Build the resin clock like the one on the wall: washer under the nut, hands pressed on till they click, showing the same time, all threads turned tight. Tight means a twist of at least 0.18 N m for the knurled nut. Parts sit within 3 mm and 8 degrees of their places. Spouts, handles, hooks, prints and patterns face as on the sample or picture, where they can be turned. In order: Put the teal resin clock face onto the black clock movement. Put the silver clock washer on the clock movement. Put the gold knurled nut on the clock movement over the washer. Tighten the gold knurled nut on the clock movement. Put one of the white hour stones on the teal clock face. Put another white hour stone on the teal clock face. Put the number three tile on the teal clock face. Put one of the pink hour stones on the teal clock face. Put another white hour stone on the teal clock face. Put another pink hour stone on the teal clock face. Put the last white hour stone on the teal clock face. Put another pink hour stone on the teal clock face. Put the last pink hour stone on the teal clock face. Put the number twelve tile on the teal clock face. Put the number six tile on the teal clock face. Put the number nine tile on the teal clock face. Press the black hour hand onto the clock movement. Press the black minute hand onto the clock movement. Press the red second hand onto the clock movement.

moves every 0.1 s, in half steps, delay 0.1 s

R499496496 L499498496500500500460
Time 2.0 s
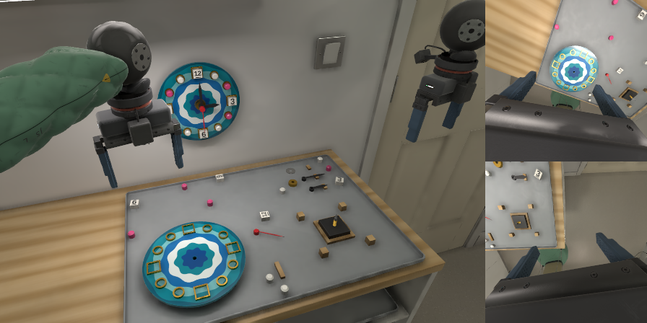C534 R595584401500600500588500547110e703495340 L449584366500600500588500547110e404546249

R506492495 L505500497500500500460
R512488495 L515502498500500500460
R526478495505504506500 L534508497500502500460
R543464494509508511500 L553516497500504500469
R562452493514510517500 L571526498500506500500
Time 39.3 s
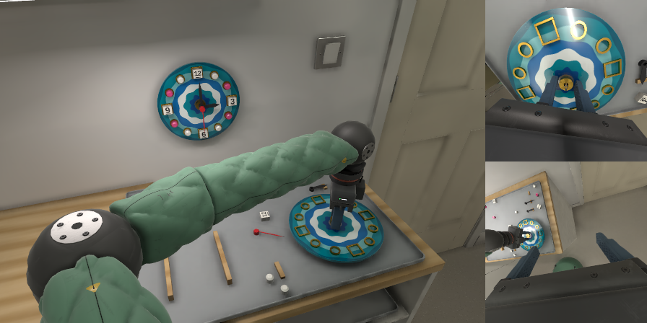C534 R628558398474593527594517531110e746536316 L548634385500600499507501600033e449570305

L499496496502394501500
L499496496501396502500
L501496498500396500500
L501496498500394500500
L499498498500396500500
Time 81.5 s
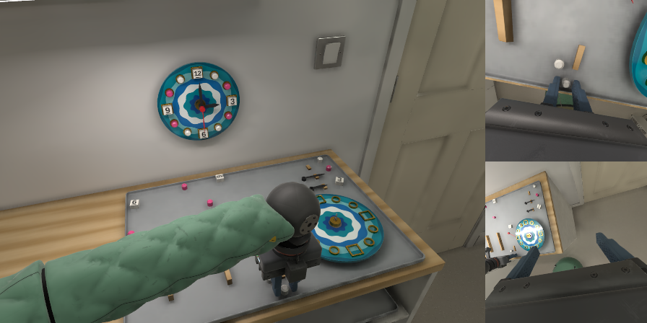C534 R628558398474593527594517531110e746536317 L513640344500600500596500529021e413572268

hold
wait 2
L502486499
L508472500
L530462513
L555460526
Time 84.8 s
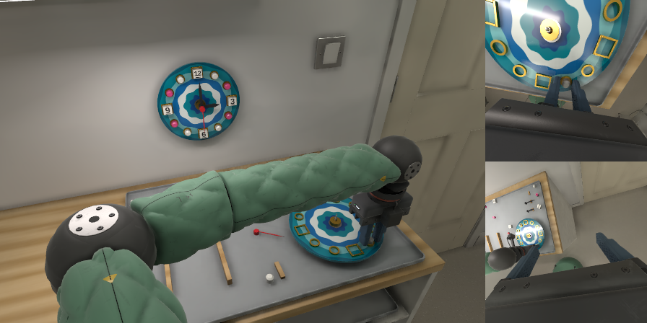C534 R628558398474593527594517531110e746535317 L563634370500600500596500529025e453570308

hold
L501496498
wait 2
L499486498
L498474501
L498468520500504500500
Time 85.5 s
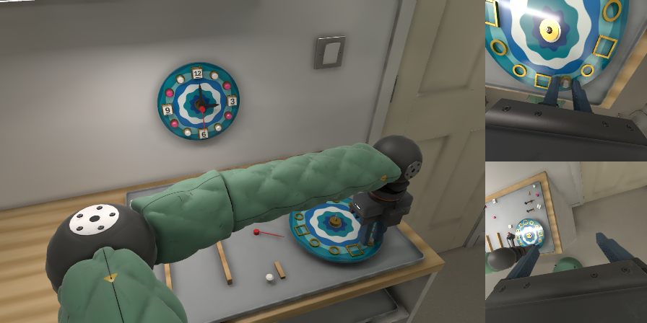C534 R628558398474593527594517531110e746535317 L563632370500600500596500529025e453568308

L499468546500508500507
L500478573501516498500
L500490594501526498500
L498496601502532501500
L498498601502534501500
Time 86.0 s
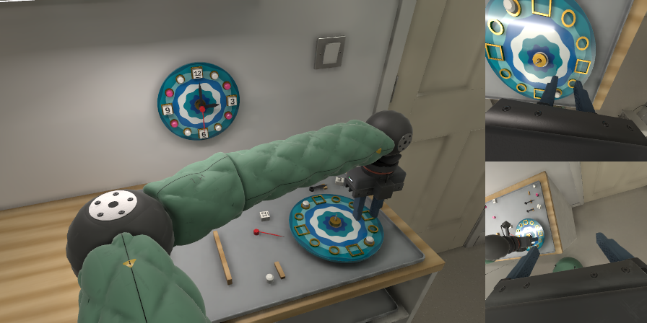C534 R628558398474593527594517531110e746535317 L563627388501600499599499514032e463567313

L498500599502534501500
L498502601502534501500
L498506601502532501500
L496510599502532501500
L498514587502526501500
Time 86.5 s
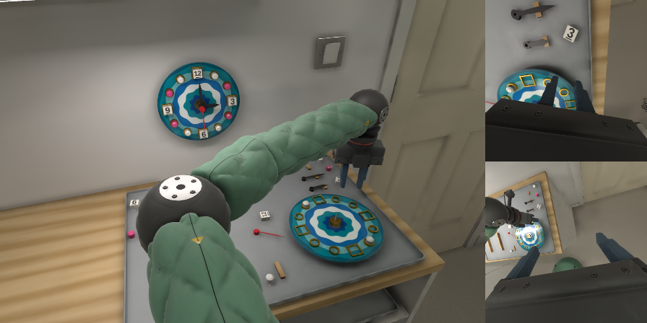C534 R628558398474593527594517531110e746535317 L563628414501600499599499486032e477568320

L497516574502520501500
L497518547504512501500
L498516522
L498508508
hold
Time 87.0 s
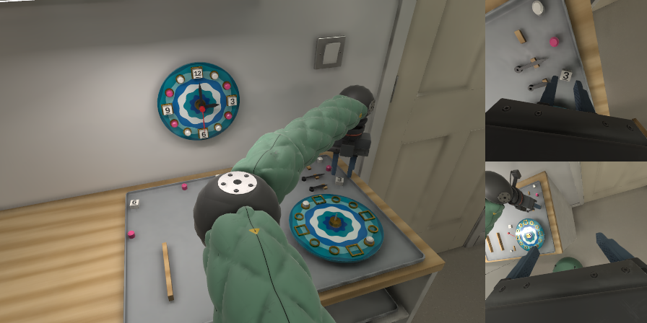C534 R628558398474593527594517531110e746535317 L563634431500600500596500471032e492571325

L499498498500500500500
L501498496
L501498496
L499508498
L499518498500502500500
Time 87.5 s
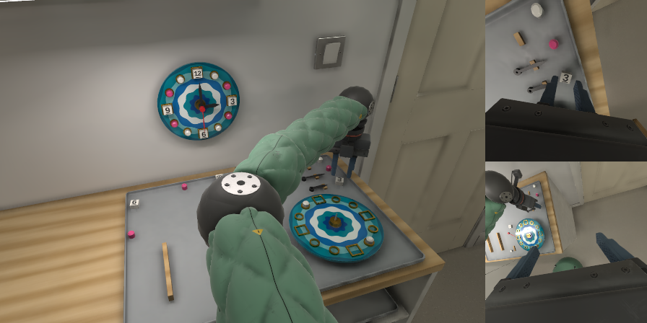C534 R629558398474593527594517531110e746535317 L563634431500600500596500471032e492572325

L499522498
L501518498
L499512498
L499506496
hold
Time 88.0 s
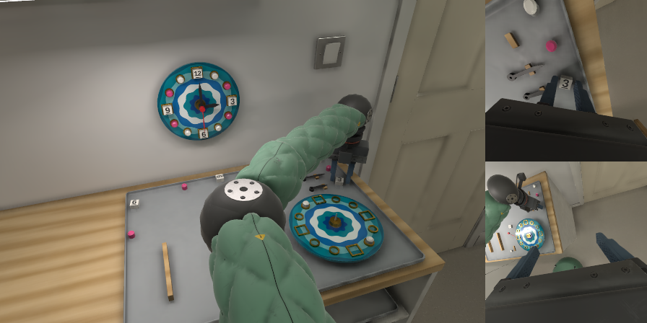C534 R628558398474593527594517531110e746535317 L563640431500600499595500470032e493574325

hold
L499496498500500500469
hold
hold
hold
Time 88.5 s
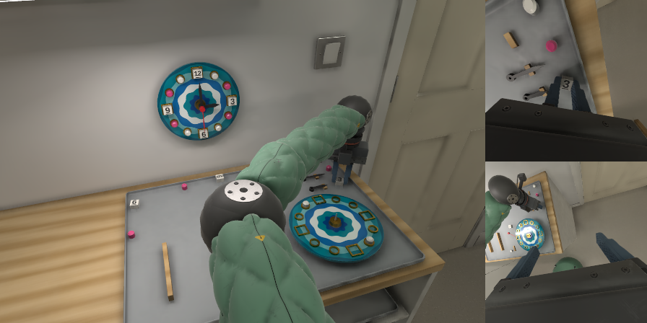C534 R628558398474593527594517531110e746535317 L563640431500600499595500470021e493574325

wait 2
L499490496
L500482494
L500470485502498501500
L503462474500492500500
L505462454500482500500
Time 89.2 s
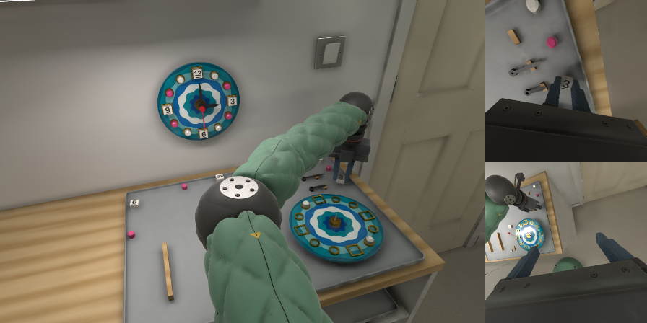C534 R628558398474593527594517531110e746535317 L563636430500600500596500472021e491573324

L510468436501474498500
L509476428501468498500
L512482424498466499500
L512488422498466499500
L512490422498466499500
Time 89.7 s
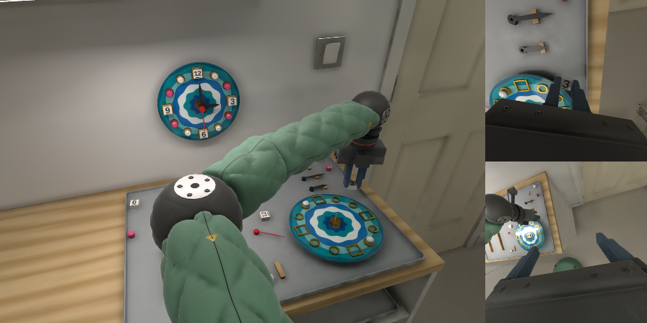C534 R628558398474593527594517531110e746535317 L565630412500600500600500498021e479569321

L512494422498466499500
L512498424498468499500
L508502436498478499500
L507504448499486498500
L506508466
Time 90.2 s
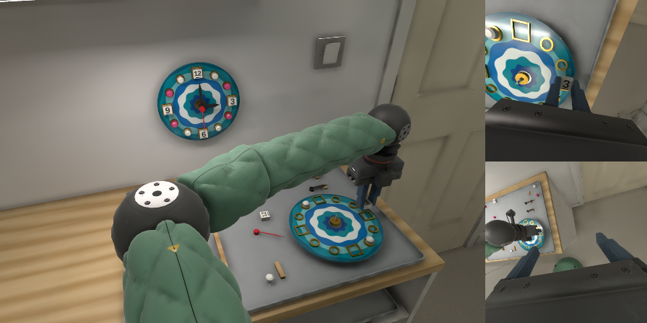C534 R628558398474593527594517531110e746535317 L568630393501600500597499525021e467568316

L501508482500498500500
hold
hold
hold
L501498498
L499502498
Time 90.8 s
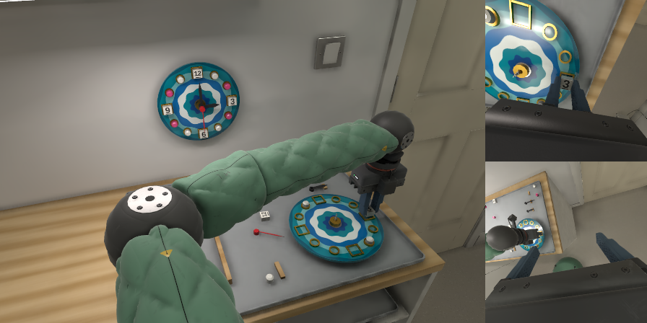C534 R628558398474593527594517531110e746535317 L568632391501600500597500526021e466569315

L499506498
L499508498
L501510498
hold
hold
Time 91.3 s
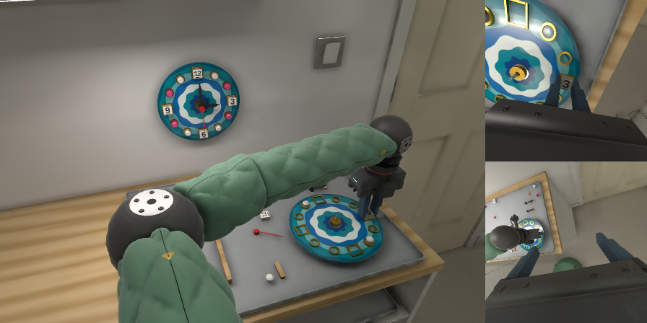C534 R628558398474593527594517531110e746535317 L568634391501600499597500526021e466570315

L499498496
L499498496500500500510
L499498498
hold
hold
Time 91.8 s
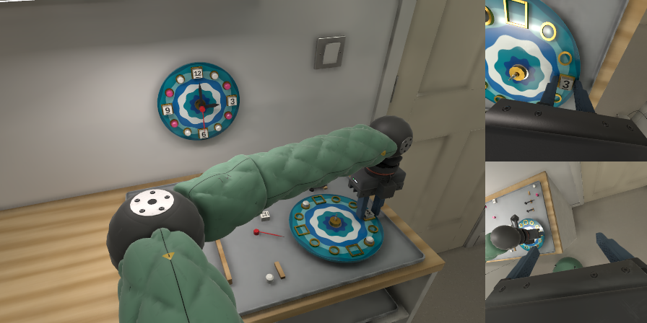C534 R628558398474593527594517531110e746535317 L568634391500600499597500526031e467570315

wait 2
L499486498
L498476499
L497470518
L493472540502500501495
L487478567504498501500
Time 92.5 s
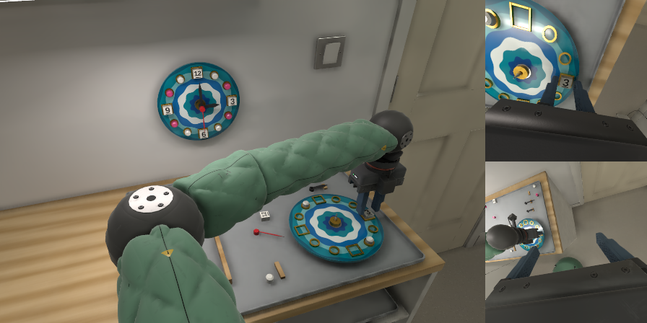C534 R628558398474593527594517531110e746535317 L568630394500600500597500526031e468568316

L483488589506498502500
L483494595508498502500
L481498594508498502500
L480500596510500503500
L480502598510500503500
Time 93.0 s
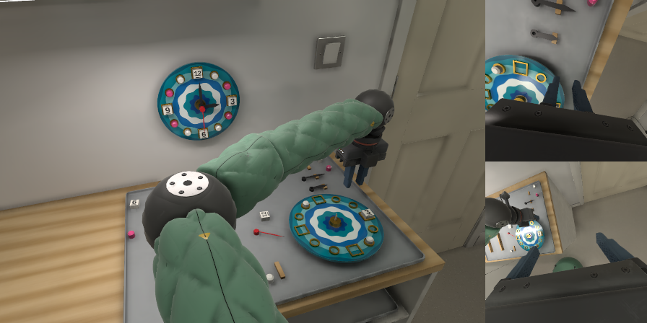C534 R628558398474593527594517531110e746535317 L564628418499600504596500528026e481567321

L480504596510498503500
L481506594510498503500
L482510582508498502500
L485514565
L490514541504500501500
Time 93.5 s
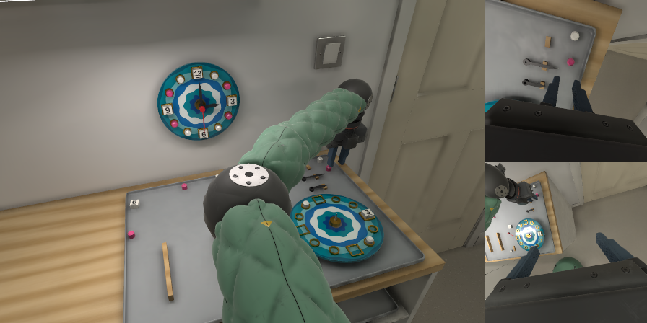C534 R629558398474593527594517531110e746535317 L560630441497599510596500529026e496568326

L494512521
L496506505
hold
hold
hold
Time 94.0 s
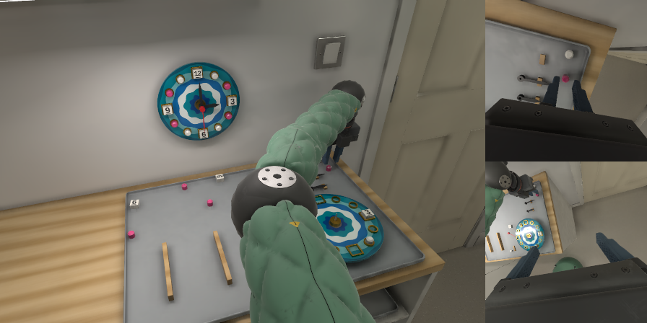C534 R628558398474593527594517531110e746535317 L558634448497599511596500529026e503570327

L499508498
L498518499
L499522498
L499520496
L499512496
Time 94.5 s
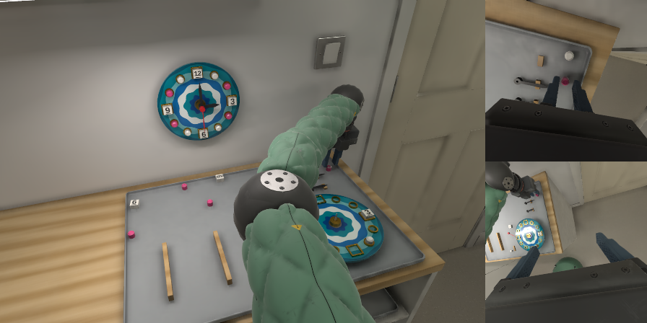C534 R629558398474593527594517531110e746535317 L559637448497599511596500529026e504572327

L499504498
L499500496
hold
hold
L499496498502500501474
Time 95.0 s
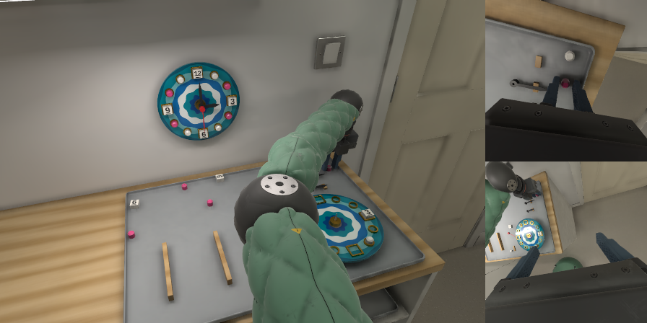C534 R628558398474593527594517531110e746535317 L559640448496599511596500529026e504574327

hold
hold
hold
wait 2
L499486496
L499474489
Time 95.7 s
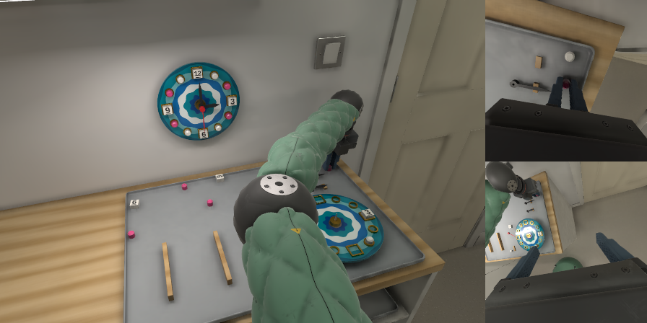C534 R628558398474593527594517531110e746535317 L558640448496599512596500529014e504574327

L500464471
L502460449
L507464427
L509470411
L511478399
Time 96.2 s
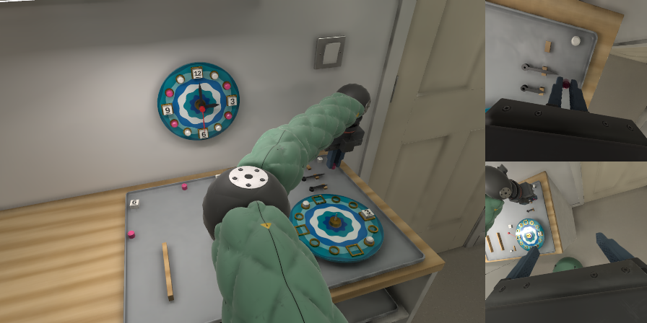C534 R628558398474593527594517531110e746535317 L559631436496599513596500529014e487567323

L509486396
L509492396
L510496401
L510502409
L508504421
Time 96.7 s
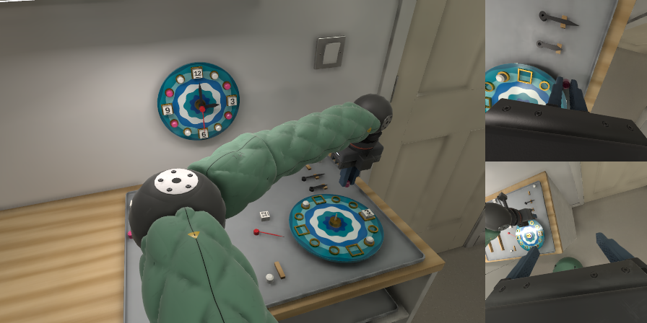C534 R628558398474593527594517531110e746535317 L562629413496599513596500529014e472565318

L505508447
L502508471
L501506488
hold
hold
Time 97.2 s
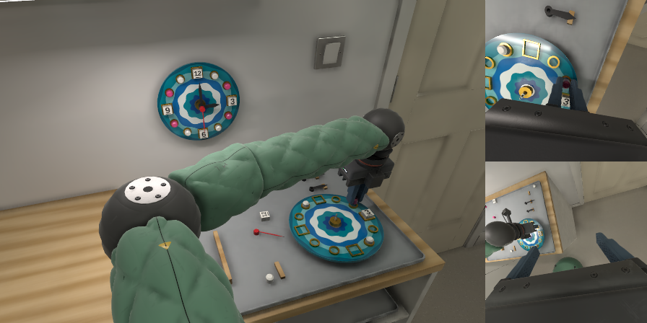C534 R628558398474593527594517531110e746535317 L563631401496599512596500529014e466565315

hold
L499496496
L499500496
L501504498
L501508498
L499508498
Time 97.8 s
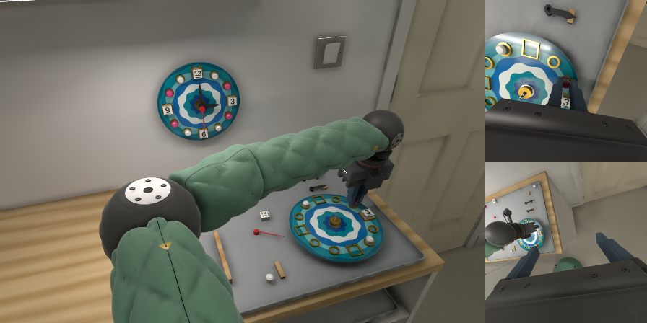C534 R628558398474593527594517531110e746535317 L563632401496599512596500529014e466566315

L499506496
hold
L499500498
hold
hold
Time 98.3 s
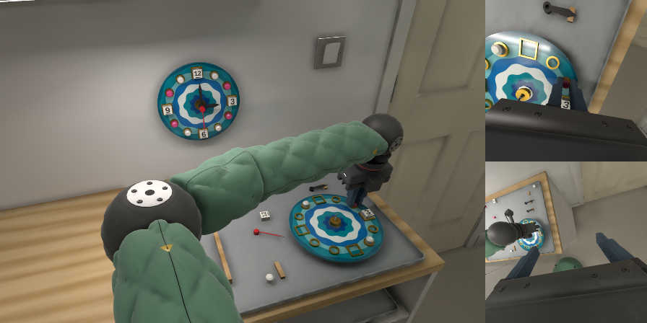C534 R628558398474593527594517531110e746535317 L563634401496599512596500529014e466567315

L499498498500500500511
hold
hold
hold
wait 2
L501484498
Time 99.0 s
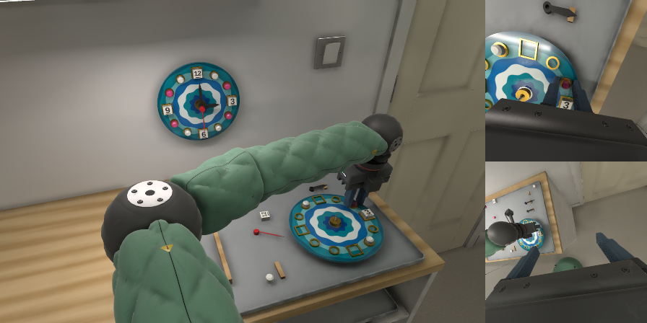C534 R628558398474593527594517531110e746535317 L563634401496599512596500529025e466567315

L499474504
L494472536504500501500
L488480569506500502500
L485488594508500502500
L481492607510500501500
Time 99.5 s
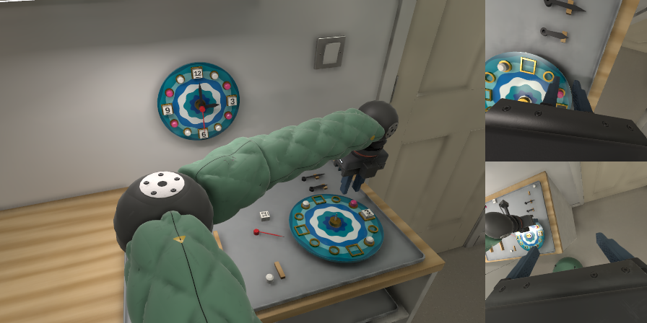C534 R628558398474593527594517531110e746535317 L561630414495599515596500529025e472565318

L480494613512500501500
L480496611512500503500
L480498611512500503500
L481502609513500504500
L481506603512500503500
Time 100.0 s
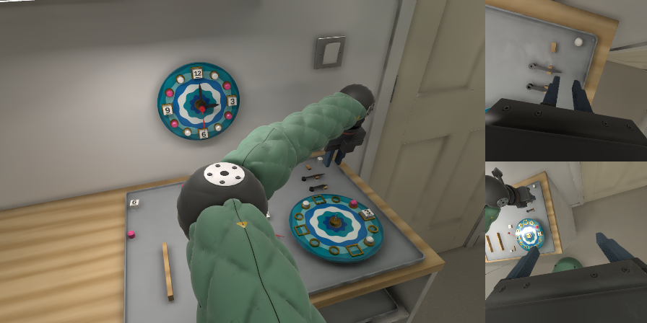C534 R628558398474593527594517531110e746535317 L557630442493597523596500529025e487566323

L485508587510500503500
L489510559
L492510529
L493504510
hold
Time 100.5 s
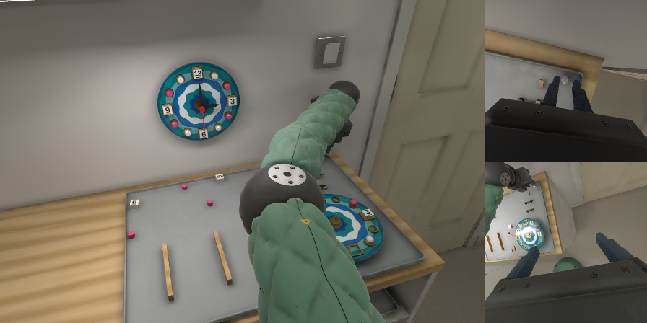C534 R628558398474593527594517531110e746535317 L554633460492596527596500529025e507570328

L501498496502500501500
hold
hold
L499506496
L497516497
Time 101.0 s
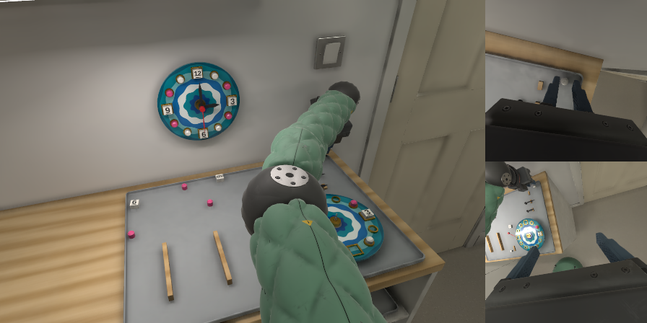C534 R629558398474593527594517531110e746535317 L554634460492596528596500529025e507571328

L497520497
L499520496
L499514496
L499506496
hold
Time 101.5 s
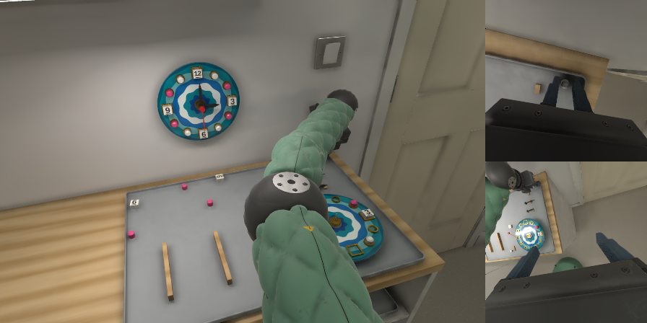C534 R628558398474593527594517531110e746535317 L554639460492596528596500529025e508574328

hold
L497496495502500501475
L499496496
hold
hold
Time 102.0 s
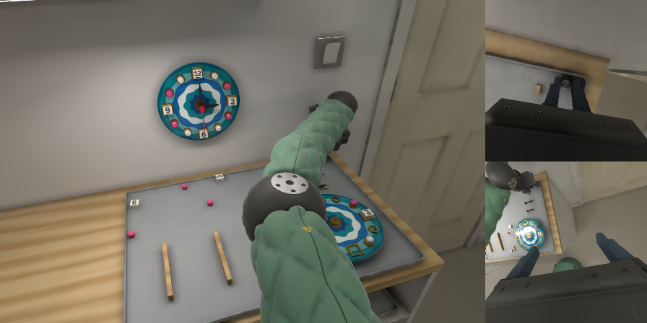C534 R628558398474593527594517531110e746535317 L554640460491595529596500529015e507574328

hold
hold
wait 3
L498484493
L499472489
L499462466
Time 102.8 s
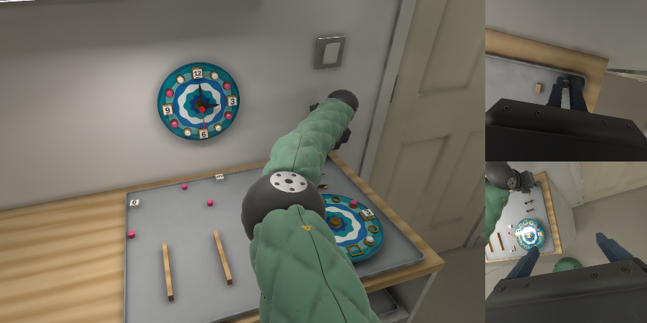C534 R628558398474593527594517531110e746535317 L554638460491595529596500529014e507573328

L499460439
L496464413
L497472397
L499482389
L499486387e425496472
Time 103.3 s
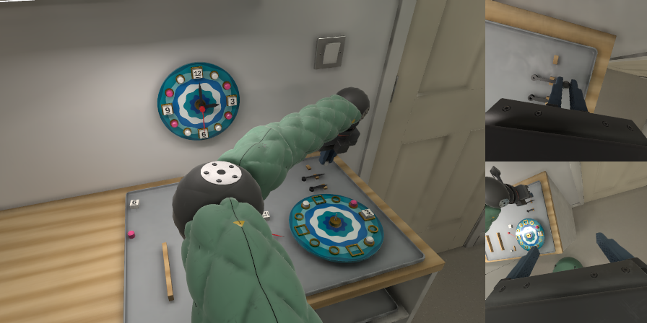C534 R628558398474593527594517531110e746535317 L553630440491595530596500529014e485565323

L501492388e433504472
L500496392e445500476
L499498402e454500478
L498504414
L498508441
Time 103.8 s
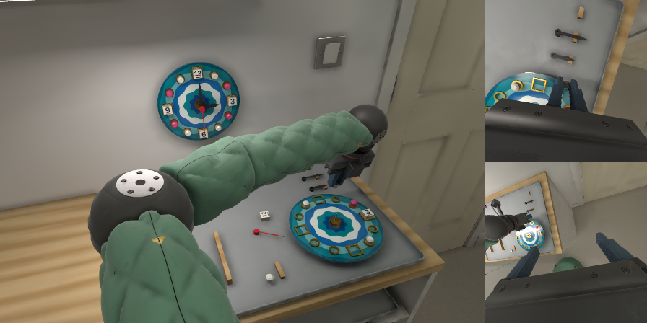C534 R628558398474593528594517531110e746535317 L553629411491595529596500529014e462562313

L500512465
L499506483
hold
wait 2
L499498498
L501502498
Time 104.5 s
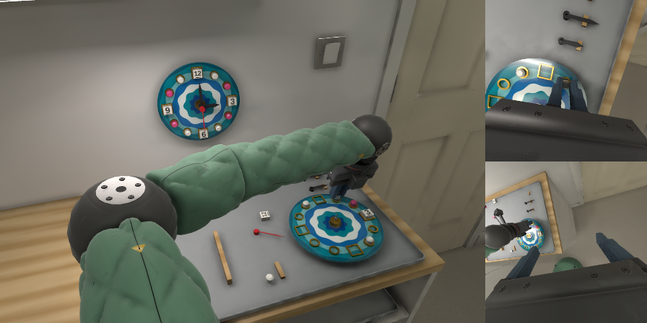C534 R628558398474593527594517531110e746535317 L553631406491595528596500529014e459562312

L501506498
L499508498
L499508498
L499506498
hold
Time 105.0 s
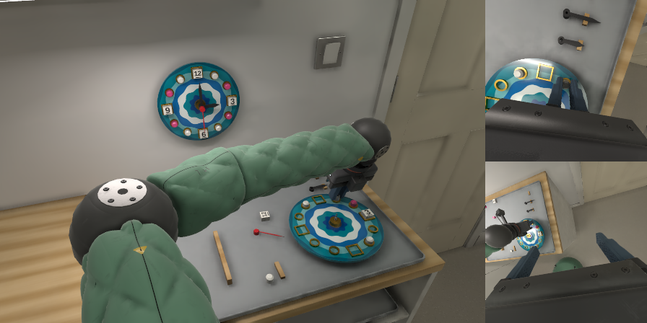C534 R628558398474593527594517531110e746535317 L553634407491595529596500529014e460564312

hold
L499498498500500500511
hold
hold
L501496496
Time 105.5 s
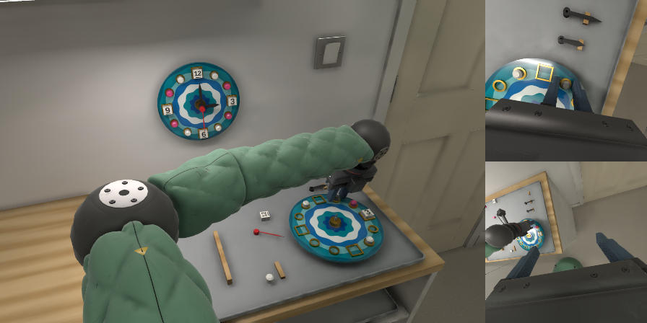C534 R628558398474593527594517531110e746535317 L553634407491595528596500529025e460564312

hold
hold
L499494498
L499484498
L496472499
L484458497
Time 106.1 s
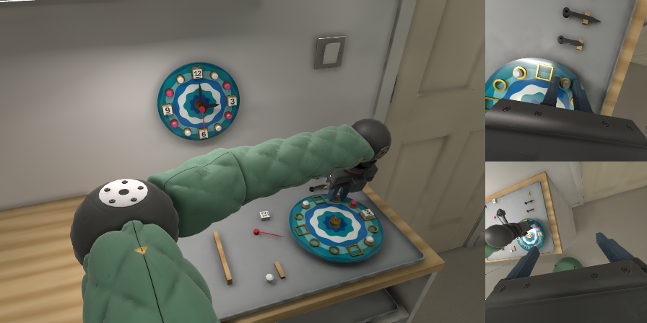C534 R628558398474593527594517531110e746535317 L553633406491595528596500529025e460563312

L465452498
L434464499497500497500
L406482500492500498500
L392494500490500497500
L394498500488500497500
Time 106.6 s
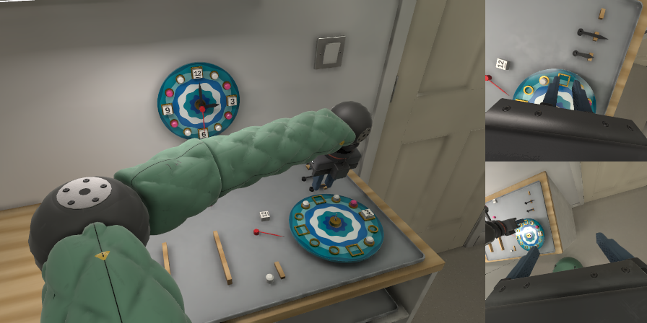C534 R628558398474593527594517531110e746535317 L537624407492597525596500529025e448560304

L392500500487500496500
L396500499488500497500
L392500500488500497500
L394502499488500497500
L392504498487500496500
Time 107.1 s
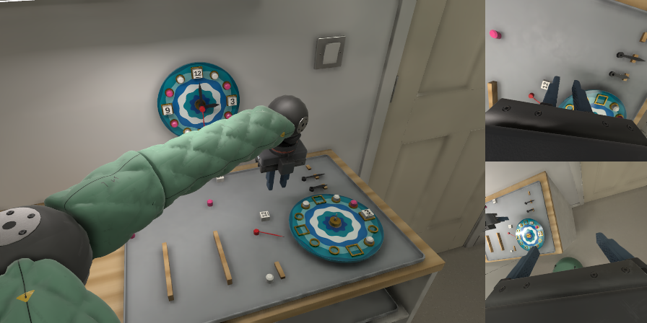C534 R628558398474593527594517531110e746536317 L511625408496599515596500528025e438561297

L394506500487500496500
L394510500488498497500
L396514499488500497500
L409520499492500498500
L423522499494500498500
